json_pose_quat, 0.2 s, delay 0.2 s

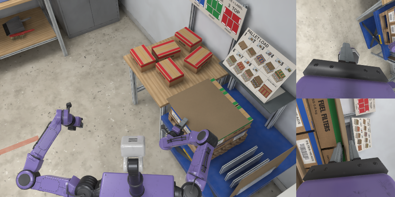R 611 -259 179, 81 -58 0, 0 0 100, 24. L 446 362 354, 34 -19 -92, -7 -98 18, 0. Base. Camera -349 -92 1705, 60 4 -80, 5 -100 -2
{"right": {"position": [0.611, -0.259, 0.179], "rotation": [0.630, 0.627, 0.323, 0.325], "gripper": 0.024}, "left": {"position": [0.446, 0.362, 0.354], "rotation": [0.095, 0.980, -0.017, 0.173], "gripper": 0.000}, "base": [0.000, 0.000, 0.000]}

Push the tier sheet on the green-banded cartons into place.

{"right": {"position": [0.597, -0.230, 0.179], "rotation": [0.629, 0.628, 0.324, 0.325]}}
